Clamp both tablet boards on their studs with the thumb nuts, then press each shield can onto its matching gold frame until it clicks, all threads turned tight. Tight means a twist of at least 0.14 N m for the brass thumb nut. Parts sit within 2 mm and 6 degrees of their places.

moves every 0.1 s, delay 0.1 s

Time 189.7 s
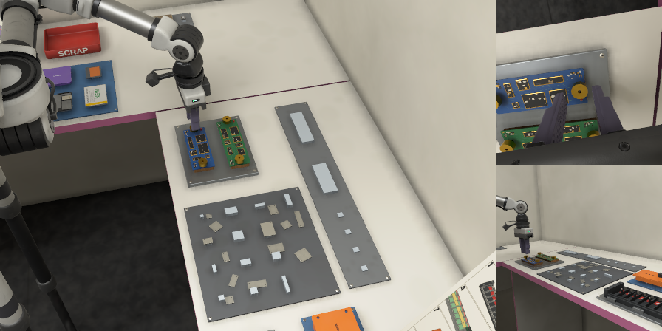C547 R461744513500600500469500595033e375657525

hold
R507500489500489500496
R514499477500477500500
R521500467500467500500
R524500462500460500500
R525500458500457500500
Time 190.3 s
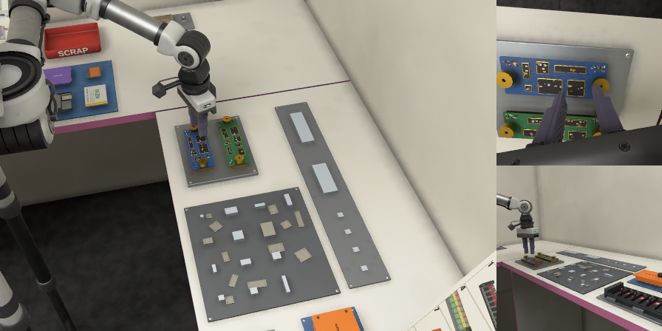C547 R467744503500600500438500578030e387656527

R525500457500457500500
R525500458500457500500
R526500458500456500500
R526500458500456500500
R526500458500456500500
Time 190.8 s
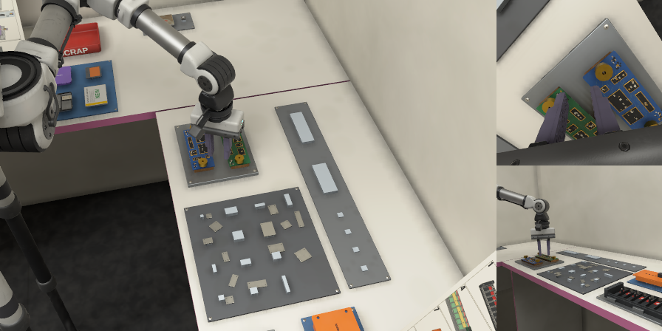C547 R480744481500600501401500511029e410655525

R525500458500457499500
R525500458500457499500
R526500458500456499500
R526500459499456500500
R526501458499457500500
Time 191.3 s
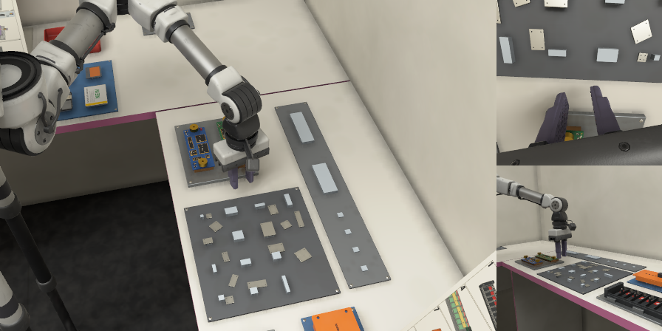C547 R494744458500600501422500438029e434656516

R526500458500457500500
R525500458501457499500
R525500458500456499500
R525502459500457499500
R524506462500460500500
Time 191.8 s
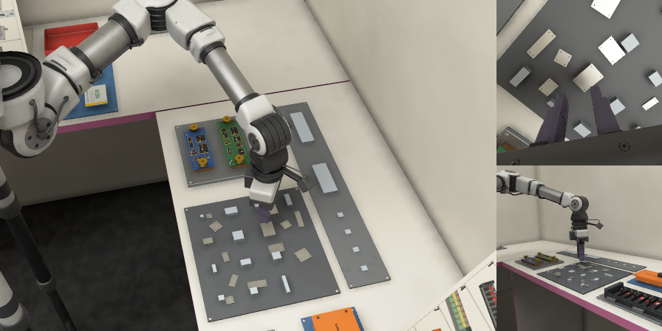C547 R506744439500600500480500402029e451656505

R517514473500472500500
R509519486500485499500
R503514495500494499500
hold
hold
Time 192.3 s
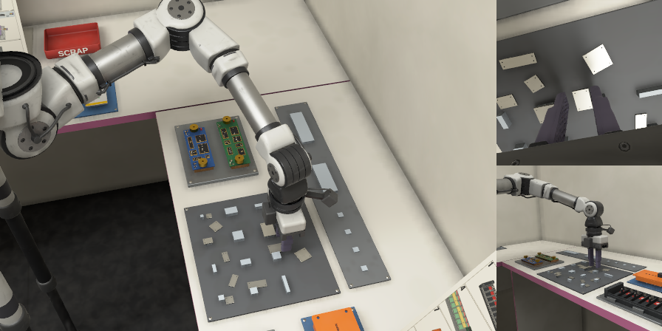C547 R513751427500600500524500403029e462661495

hold
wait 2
R500502500
R500507500
R500509500
R501508500
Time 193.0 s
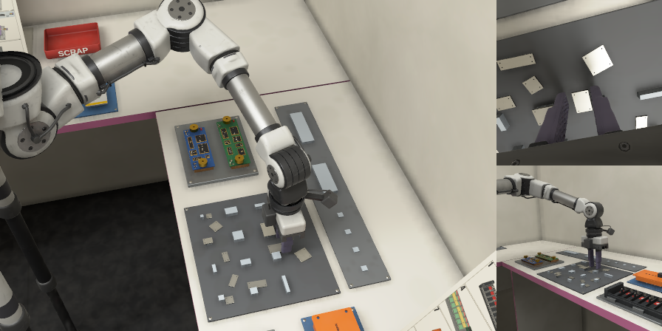C547 R513752427500600500524500403029e462662494

R501506500
R500504500
hold
hold
hold
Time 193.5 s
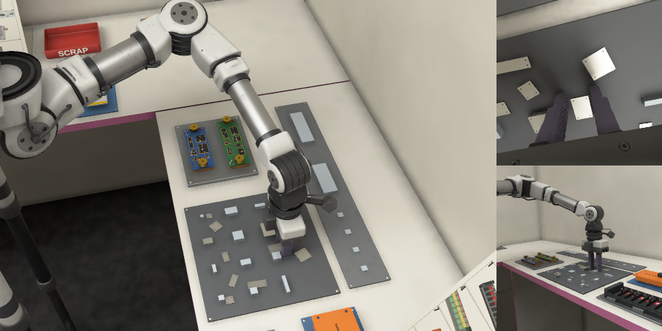C547 R513755427500600500523500403029e462663494

R500500500500500500471
hold
hold
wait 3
R500498500
R500493500
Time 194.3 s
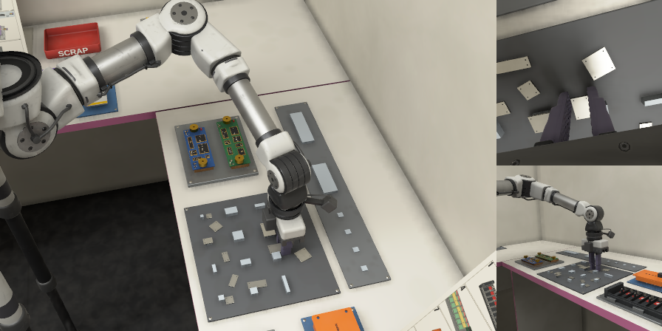C547 R513754426500600500523500403021e462663494

R499484504500502500500
R497473509500505500500
R493474521500511500500
R488485536500520501500
R485495547500526501500
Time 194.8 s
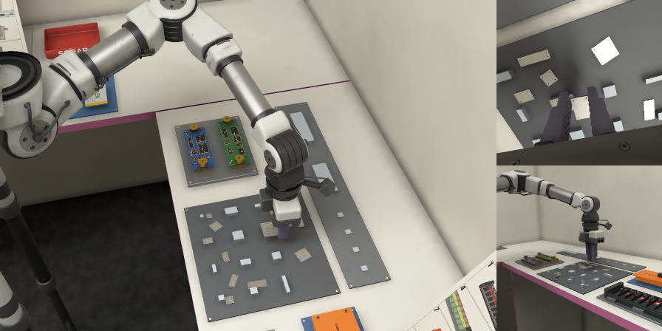C547 R510744435500600500507500400021e455657501

R484499550499527500500
R483500550500527500500
R483500550500528500500
R484500550500528501500
R484501550500528501500
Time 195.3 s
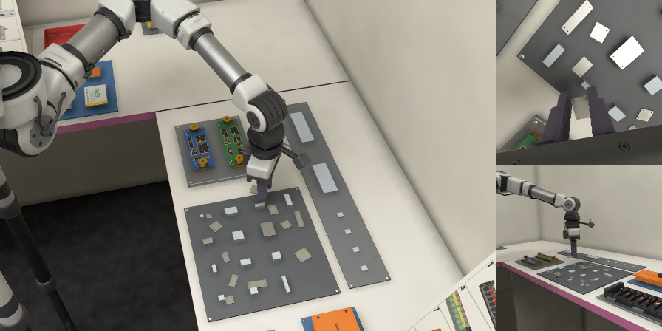C547 R502744461500600500459500409021e435656516

R484501550500528500500
R484500550500528500500
R484500550500528500500
R484500550501528500500
R484500551501528500500
